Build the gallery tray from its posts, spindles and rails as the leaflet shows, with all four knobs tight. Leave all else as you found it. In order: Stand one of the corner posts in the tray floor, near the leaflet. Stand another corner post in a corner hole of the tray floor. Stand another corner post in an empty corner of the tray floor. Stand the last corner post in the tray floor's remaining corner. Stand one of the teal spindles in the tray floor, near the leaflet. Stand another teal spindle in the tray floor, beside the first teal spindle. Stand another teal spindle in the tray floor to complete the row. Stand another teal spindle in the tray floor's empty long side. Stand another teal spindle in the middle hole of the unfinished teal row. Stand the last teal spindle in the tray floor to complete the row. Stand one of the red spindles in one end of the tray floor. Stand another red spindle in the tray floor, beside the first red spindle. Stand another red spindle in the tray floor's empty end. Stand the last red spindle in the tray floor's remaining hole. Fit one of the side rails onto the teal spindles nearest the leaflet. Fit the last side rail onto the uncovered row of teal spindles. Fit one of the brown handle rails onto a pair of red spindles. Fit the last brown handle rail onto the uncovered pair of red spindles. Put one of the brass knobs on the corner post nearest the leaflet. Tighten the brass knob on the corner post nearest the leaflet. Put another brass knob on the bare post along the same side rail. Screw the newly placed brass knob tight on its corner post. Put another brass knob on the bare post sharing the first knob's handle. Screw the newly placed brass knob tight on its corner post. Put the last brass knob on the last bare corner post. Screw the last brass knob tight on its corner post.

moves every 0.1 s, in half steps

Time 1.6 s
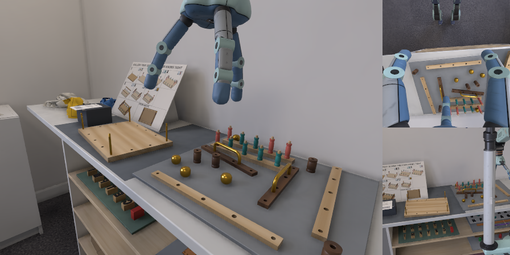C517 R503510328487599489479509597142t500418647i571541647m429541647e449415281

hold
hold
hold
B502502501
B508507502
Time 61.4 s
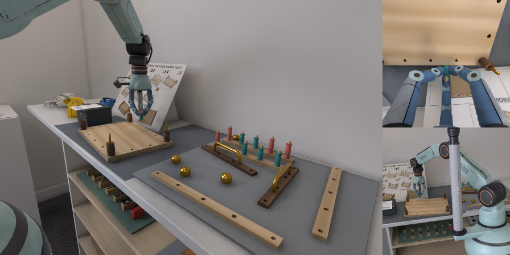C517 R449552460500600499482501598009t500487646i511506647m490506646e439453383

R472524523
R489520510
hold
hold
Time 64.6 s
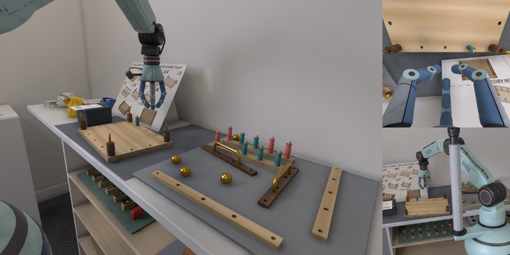C517 R464544456500600500482500598025t500479646i518510647m482511647e445447378

R599498458
R597498457
R597500457
R598500455
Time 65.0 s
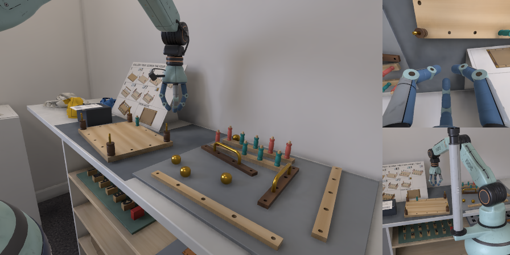C517 R486543446499600500482500598025t500479646i518510647m482511647e455445373

R599500458
R599500458
R597500457
R597498457
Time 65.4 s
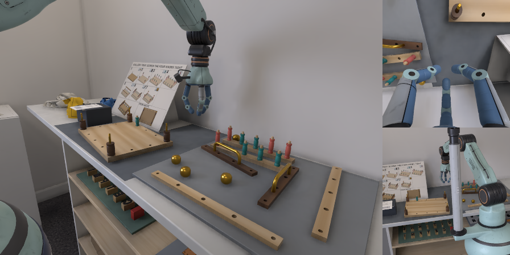C517 R507543436499600500482500598025t500479646i518510647m482511647e464445368

R597498457
R597500457
R596502458
R599502458
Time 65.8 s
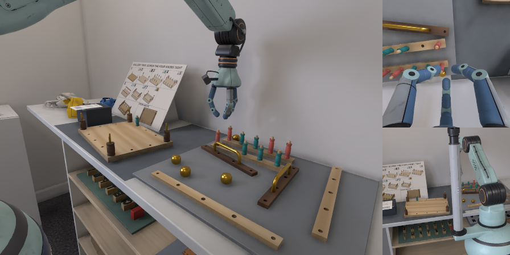C517 R529543427499600500482500598025t500479646i518510647m482511647e475450364

R587512462
R570530470
R545538481
R521536492
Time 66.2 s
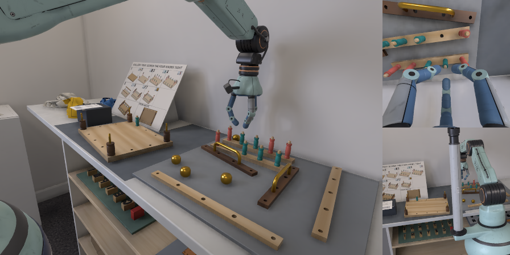C517 R542550421499600500482500598025t500479646i518510647m482511647e483458363

R506524499
R500510500
hold
R500500500
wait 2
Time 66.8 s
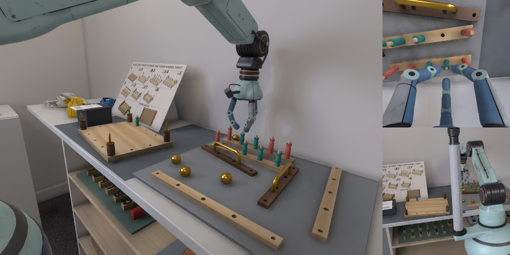C517 R542552421500600500482500598025t500479646i518510647m482511647e484459363

R500520500
R500540500
R500542500
R500530500
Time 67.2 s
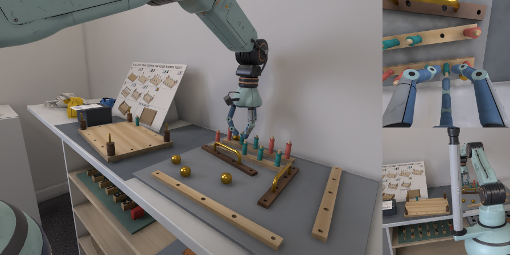C517 R542558421499600499482500598025t500479646i518510647m482511647e485462364

R500518500
hold
hold
hold
Rt500504500i495498500m505497500
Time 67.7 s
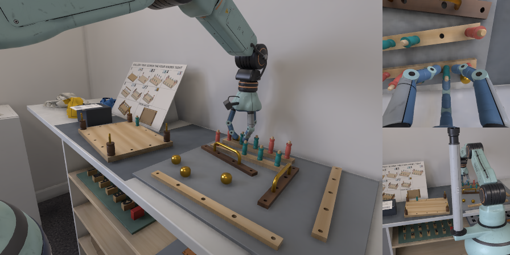C517 R542560421500600500482500598025t500480646i518510647m482511647e485463364

hold
Rt500504500i495497500
Rt500504501i495497500m505497500
Rt500504500i495497500m505497500
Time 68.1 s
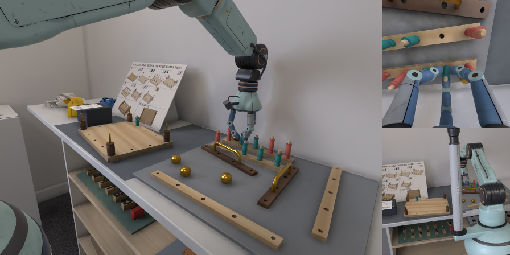C517 R542560421500600500482500598013t500485647i512507647m487507647e485463364

Rt500505500i495497500m505497500
Rt500502499i497498498m503498498
Rt500506497i492495495m508495495
Rt500510494i487492491m513492491
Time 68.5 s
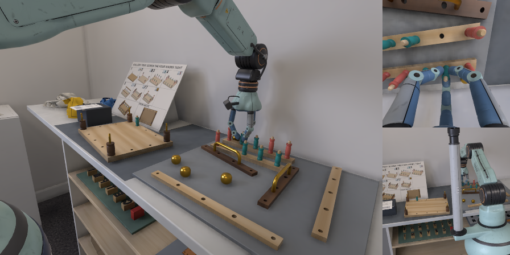C517 R542560421500600500482500598010t500486647i511506647m489506647e485463364

Rt500512494i486492491m514492491
hold
R500496500t500510495
R500486500
